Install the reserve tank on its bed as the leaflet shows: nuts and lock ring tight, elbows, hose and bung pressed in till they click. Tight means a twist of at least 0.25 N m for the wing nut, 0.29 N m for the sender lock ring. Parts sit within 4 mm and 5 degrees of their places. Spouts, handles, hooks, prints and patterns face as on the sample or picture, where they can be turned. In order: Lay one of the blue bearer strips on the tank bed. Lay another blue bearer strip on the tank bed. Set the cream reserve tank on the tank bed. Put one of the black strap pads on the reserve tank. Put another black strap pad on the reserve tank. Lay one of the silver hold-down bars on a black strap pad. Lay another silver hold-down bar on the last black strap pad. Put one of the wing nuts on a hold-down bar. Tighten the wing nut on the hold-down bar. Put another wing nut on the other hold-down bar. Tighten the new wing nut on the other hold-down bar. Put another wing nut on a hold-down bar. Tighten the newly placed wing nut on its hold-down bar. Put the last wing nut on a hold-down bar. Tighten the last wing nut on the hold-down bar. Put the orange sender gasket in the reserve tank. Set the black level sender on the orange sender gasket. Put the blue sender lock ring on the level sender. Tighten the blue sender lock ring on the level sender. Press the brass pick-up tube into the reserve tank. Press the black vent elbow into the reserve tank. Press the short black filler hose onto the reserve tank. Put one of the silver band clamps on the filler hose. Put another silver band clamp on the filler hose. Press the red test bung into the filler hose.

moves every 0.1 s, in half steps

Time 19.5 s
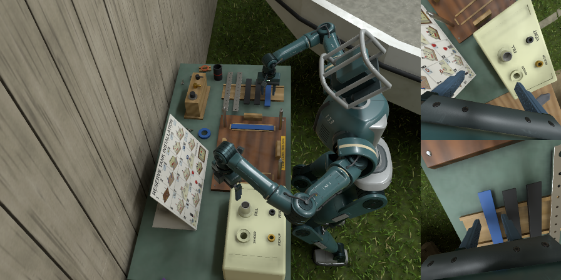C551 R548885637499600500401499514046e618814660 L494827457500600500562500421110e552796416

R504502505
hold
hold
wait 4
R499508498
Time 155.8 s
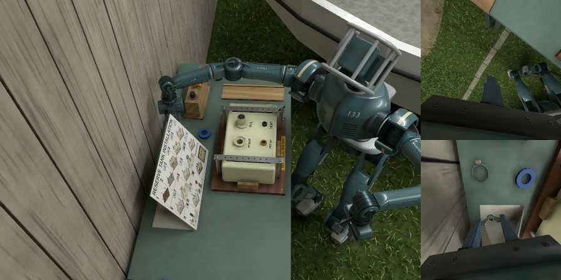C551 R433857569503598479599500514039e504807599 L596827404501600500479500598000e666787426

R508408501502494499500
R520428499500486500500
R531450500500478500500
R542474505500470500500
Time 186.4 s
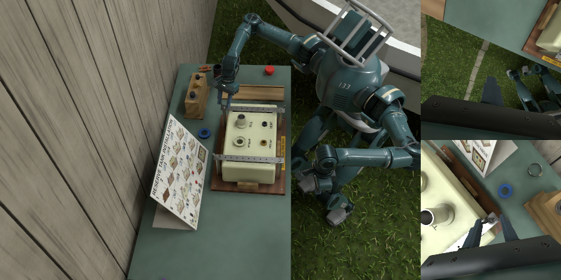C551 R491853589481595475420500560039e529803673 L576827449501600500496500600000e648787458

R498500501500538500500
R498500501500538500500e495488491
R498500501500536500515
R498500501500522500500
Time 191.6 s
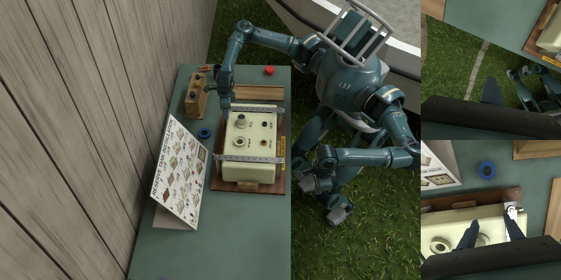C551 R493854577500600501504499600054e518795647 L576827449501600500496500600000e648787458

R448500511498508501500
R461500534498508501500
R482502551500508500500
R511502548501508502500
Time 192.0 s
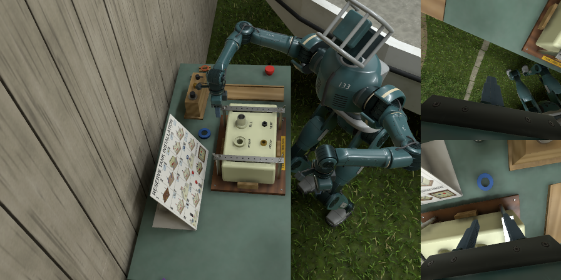C551 R485854582500600500510500600053e518796650 L576827449501600500496500600000e648787458

R535502536501508502500e515496541
R547500514500508500500
R549500491500508500500
R539500471502506499500
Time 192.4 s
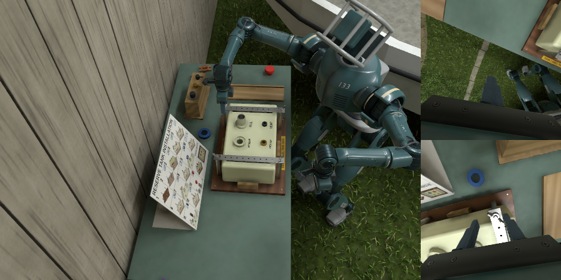C551 R493855586499600500516500599054e521796656 L576827449501600500496500600000e648787458

R519500469500506500500
R489504506
R469508548500500500482
R472510548
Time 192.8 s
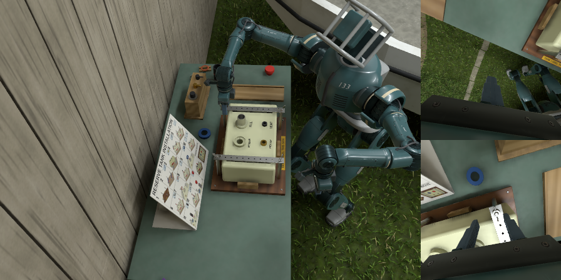C551 R492855587499600500518500598052e521797657 L576827449501600500496500600000e648787458

R489508519
R498504501
hold
R500502500500500500464
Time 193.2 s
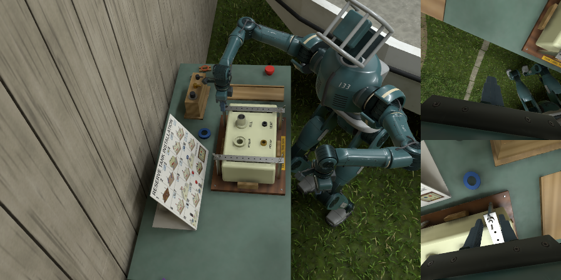C551 R491856590499600500518500598036e521797658 L576827449501600500496500600000e648787458

hold
hold
hold
hold
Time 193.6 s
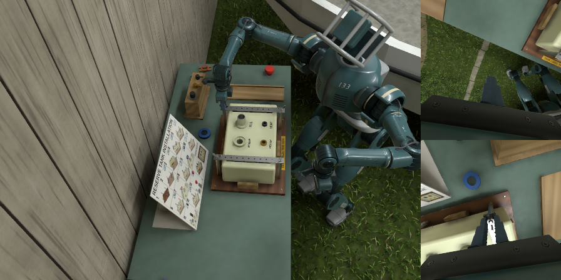C551 R491857590499600500518500598016e521798658 L576827449501600500496500600000e648787458

hold
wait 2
R500500500500528500500
R500500500500554500500
R500500500500564500500e500492497
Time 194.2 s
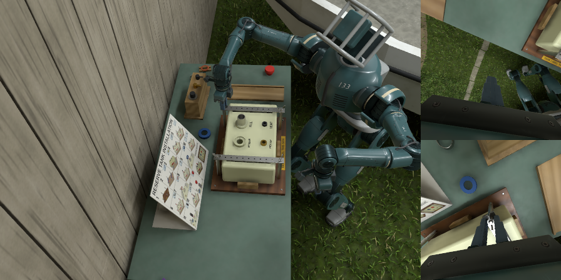C551 R491857590499600500542500591016e521798658 L576827449501600500496500600000e648787458

R500500500500564500500
R500500500500564500500
R500500500500562500500
R500500500500548500500
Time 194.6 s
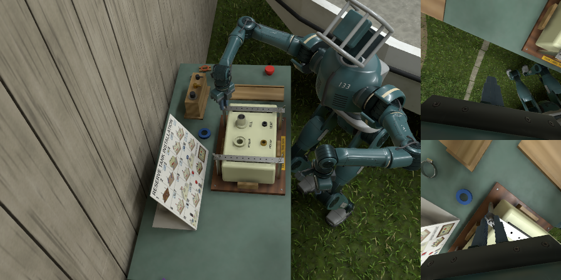C551 R491857590499600500577500564015e521797658 L576827449501600500496500600000e648787458

R500500500500536500500
R500500500500526500500
R500500500500518500500
R500500500500510500500
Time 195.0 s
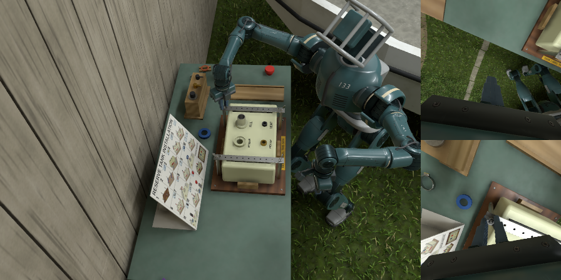C551 R491857590499600500586500551015e521797658 L576827449501600500496500600000e648787458

hold
hold
R500500500500504500519
hold
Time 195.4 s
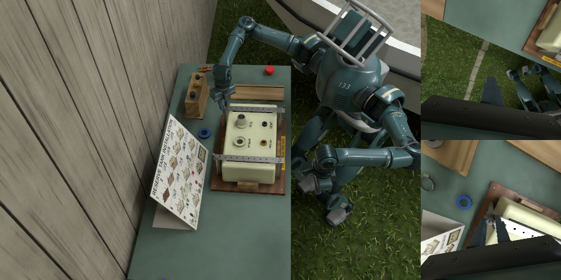C551 R491857590499600500587500550024e521797658 L576827449501600500496500600000e648787458

hold
R500498500500500500500
hold
hold
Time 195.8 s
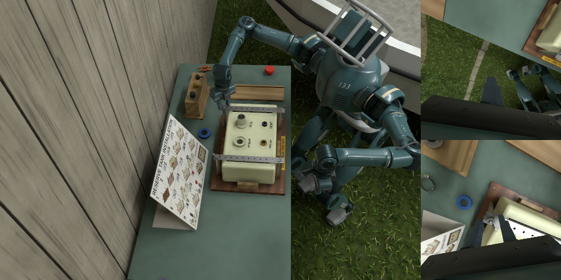C551 R491856590499600500587500549034e522796658 L576827449501600500496500600000e648787458

R500494500
R500484500
R500468503
R498450507
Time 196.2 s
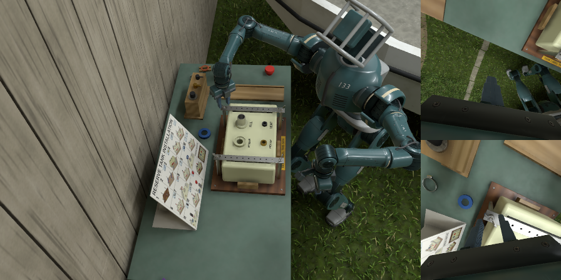C551 R491852590499600500587500549034e522795658 L576827449501600500496500600000e648787458

R495446519500496500532e511482514
R492454538500492500500e514488524
R487474560500490500500e520504541
R480496580500488500500e526520554
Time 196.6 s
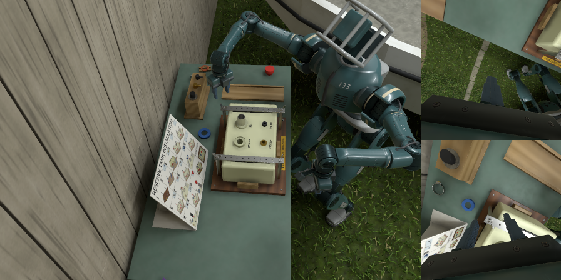C551 R489844600499600500584501554060e525794664 L576827449501600500496500600000e648787458

R479514592502484499500e531530560
R477520596500484500500e532528556
R477520598500484500500
R477522598500484500500
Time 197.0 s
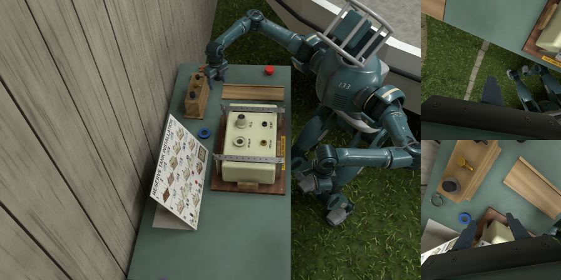C551 R484848621500600500577500564066e532800676 L576827449501600500496500600000e648787458

R477522598501484502500
R477522598503482500500
R478520597502482499500
R478520597500484500500
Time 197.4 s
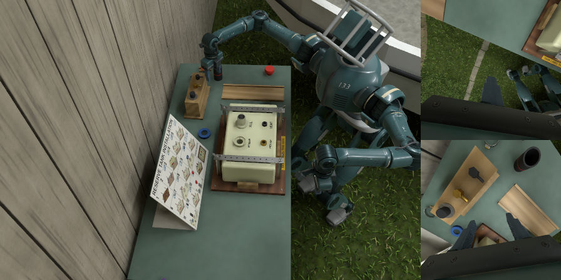C551 R480852639500600500569500572066e539807684 L576827449501600500496500600000e648787458

R478522600501484502500
R478520600501484502500
R475520597500484500500
R475520597500482500500
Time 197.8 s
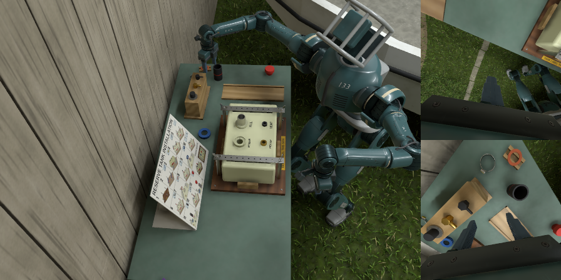C551 R474857663500600499559501581066e544811689 L576827449501600500496500600000e648787458

R479526594503482500500
R479534589503484500500
R480546583501486502500
R480558578500486500500
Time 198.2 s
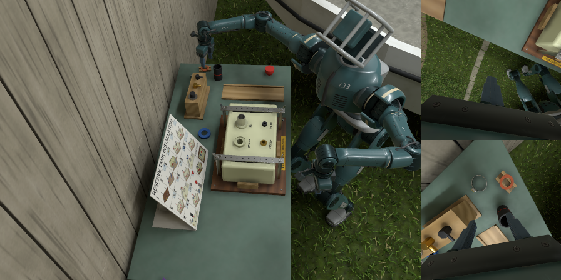C551 R470865682500600500549500587066e545812689 L576827449501600500496500600000e648787458

R482568576500488500500
R482570571501488502500
R484568567501488502500
R487562560500488500500
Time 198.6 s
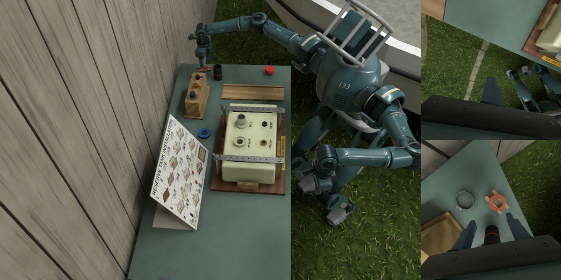C551 R466880697500600500541500591066e540812686 L576827449501600500496500600000e648787458

R489548547500490500500
R492532532
R495516517
R498506507
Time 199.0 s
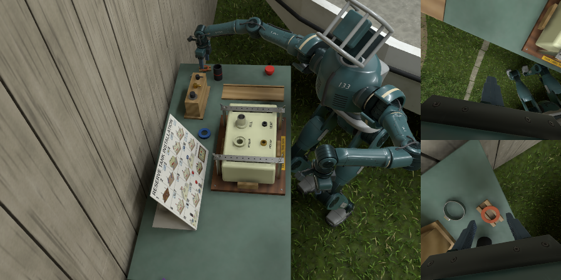C551 R465886703500600499538500593066e534814680 L576827449501600500496500600000e648787458

hold
hold
hold
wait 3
R499508498
